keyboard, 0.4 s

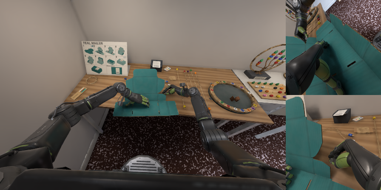R 177 587 511, -75 66 0, 1 1 100, 0, tips 15 41 124, 23 50 125, 6 50 125, -9 41 61, -21 40 55. L -41 617 397, 0 100 2, -100 0 3, 96, tips 15 36 106, 21 -130 107, 4 -130 108, -12 -131 104, -31 -125 83. Base. Head 2 50. Camera 1417, 0 77 64, 100 0 0

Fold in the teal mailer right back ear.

R> a11 r15 s46 e9 l3 L> middle 0 -1 -1
